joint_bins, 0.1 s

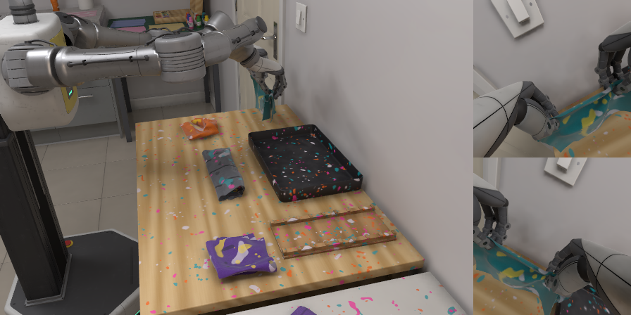R joints 87 46 -77 81 -117 57 -114, 752 -59 938, 8 16 -98, 100 1 9, 1, tips 18 46 132, 24 63 134, 6 64 134, -11 61 132. L joints 63 39 -52 100 39 -78 69, 755 90 939, 9 -17 -98, -100 0 -9, 0, tips 18 -45 133, 24 -61 135, 7 -61 134, -11 -57 131. Torso joints 634. Base. Camera 383 -1298 1427, 17 85 -49, 98 -22 -4

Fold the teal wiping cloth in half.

129 127 129 125 130 128 126 0 128 128 128 128 128 128 128 128 128 128 128 128 130 128 129 125 130 128 126 0 128 128 128 128 128 128 128 128 128 128 128 128 128 128 128 128
